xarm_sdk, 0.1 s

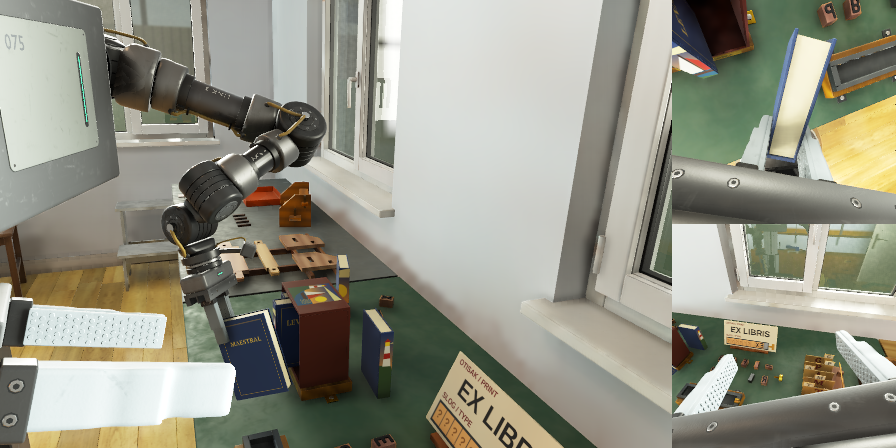R 410 -426 469, 84 46 -30, 53 -81 24, 110. L 310 128 163, 30 -20 -93, -23 -97 13, 27. Camera 494 -650 611, 1 96 -29, 100 -1 2
right.set_servo_cartesian([409.5, -426.2, 469.3, 141.3, -67.5, 69.7])
right.set_gripper_position(850)
left.set_servo_cartesian([310.4, 128.3, 163.4, 171.8, -19.7, -10.4])
left.set_gripper_position(209)

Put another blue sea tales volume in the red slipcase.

right.set_servo_cartesian([409.3, -425.9, 469.5, 141.2, -67.5, 69.6])
left.set_servo_cartesian([294.8, 138.1, 155.6, 173.3, -14.5, -0.8])
left.set_gripper_position(0)
